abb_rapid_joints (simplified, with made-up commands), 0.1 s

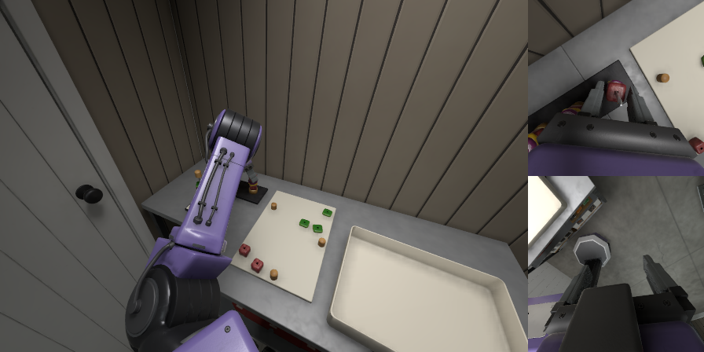R joints 170 75 46 105 42 164 135, 374 -403 356, 0 0 -100, 0 -100 0, 94. L joints 130 29 -53 71 75 -71 104, 462 672 110, 37 -8 -93, -22 -98 0, 42. Torso joints 748. Base. Head 55 36. Camera 101 71 620, 46 66 -59, 82 -58 0
T_ROB_R: MoveAbsJ [169.8,74.6,45.7,104.6,42.4,163.7,134.9], v10, fine, tool0;
T_ROB_R: g_MoveTo 94.0;
T_ROB_L: MoveAbsJ [129.5,29.2,-53.1,70.6,74.6,-71.1,104.4], v10, fine, tool0;
T_ROB_L: g_MoveTo 42.4;
Set_torso [748.2];
Set_base [0.0,0.0,0.0];
Set_head [54.8,36.2];

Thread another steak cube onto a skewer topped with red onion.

T_ROB_L: MoveAbsJ [129.5,29.2,-53.1,70.8,74.7,-71.1,104.3], v10, fine, tool0;
T_ROB_L: g_MoveTo 42.5;
Set_head [54.7,36.2];
